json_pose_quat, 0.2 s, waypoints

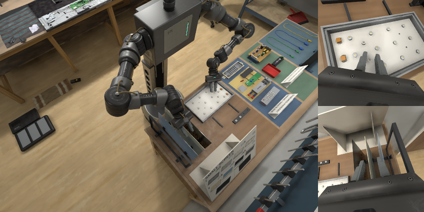R 578 -304 254, 67 1 -75, 1 -100 0, 36. L 434 144 47, 58 -33 -74, -50 -87 0, 23. Base. Camera 689 -577 1121, -36 26 -90, 64 77 -3
{"right": {"position": [0.578, -0.304, 0.254], "rotation": [0.002, -0.934, -0.004, -0.357], "gripper": 0.036}, "left": {"position": [0.434, 0.144, 0.047], "rotation": [0.093, 0.901, -0.240, 0.349], "gripper": 0.023}, "base": [0.000, 0.000, 0.000]}

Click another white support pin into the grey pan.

{"right": {"position": [0.578, -0.304, 0.255]}, "left": {"position": [0.457, 0.143, 0.071], "rotation": [0.092, 0.901, -0.240, 0.349], "gripper": 0.028}}
